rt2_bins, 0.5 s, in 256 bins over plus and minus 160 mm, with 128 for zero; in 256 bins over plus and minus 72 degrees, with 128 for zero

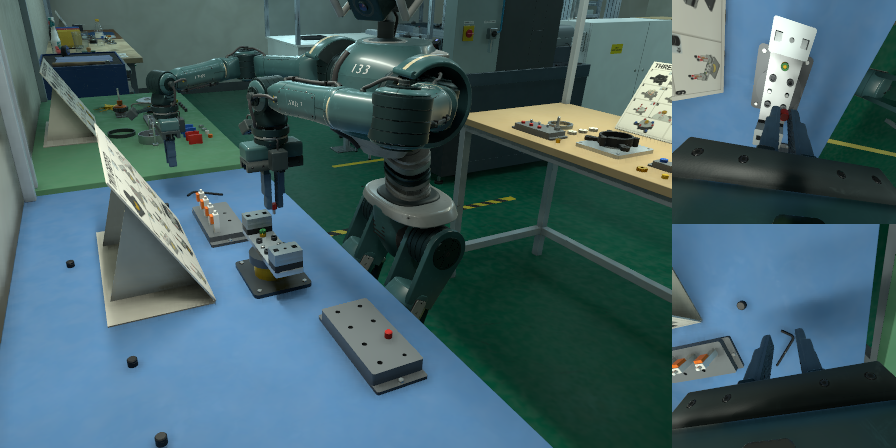R 481 -359 107, 0 1 -100, 1 -100 -1, 30. L 364 171 163, 0 0 -100, -100 -3 0, 12. Base. Camera 660 1094 556, -38 -82 -42, -91 42 1

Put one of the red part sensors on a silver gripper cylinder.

0 128 128 128 128 128 128 186 141 68 115 128 128 128 255 128 128 128
